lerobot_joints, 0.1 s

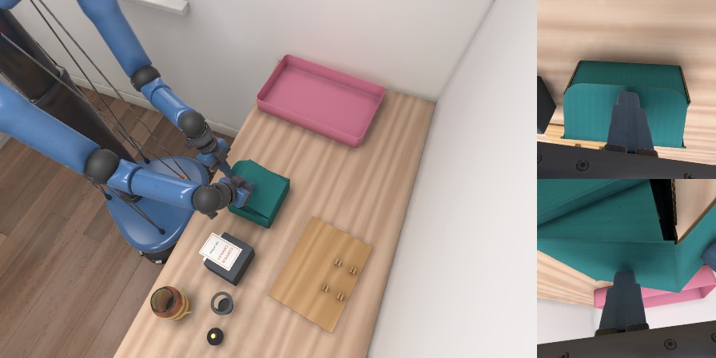R joints -5 32 63 39 -81 -72, 656 -24 134, 16 64 -75, -97 25 0, 0. L joints -26 13 94 -6 -83 14, 561 3 114, 41 -9 -91, 20 98 0, 0. Torso joints 736. Base. Camera 960 -420 1123, -23 40 -89, 91 40 -6
{"right_j1.pos": -5.1, "right_j2.pos": 31.8, "right_j3.pos": 63.0, "right_j4.pos": 39.4, "right_j5.pos": -81.0, "right_j6.pos": -72.2, "right_grip.pos": 0, "left_j1.pos": -26.4, "left_j2.pos": 13.4, "left_j3.pos": 94.2, "left_j4.pos": -6.1, "left_j5.pos": -83.4, "left_j6.pos": 14.0, "left_grip.pos": 0, "t1.pos": 735.9, "forward.pos": 0.0, "left.pos": 0.0, "turn_left.pos": 0.0}

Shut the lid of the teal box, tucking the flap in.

{"right_j1.pos": -5.1, "right_j2.pos": 31.8, "right_j3.pos": 63.1, "right_j4.pos": 39.4, "right_j5.pos": -81.0, "right_j6.pos": -72.2, "right_grip.pos": 0, "left_j1.pos": -26.4, "left_j2.pos": 13.6, "left_j3.pos": 93.8, "left_j4.pos": -6.1, "left_j5.pos": -83.2, "left_j6.pos": 14.1, "left_grip.pos": 0, "t1.pos": 735.9, "forward.pos": 0.0, "left.pos": 0.0, "turn_left.pos": 0.0}
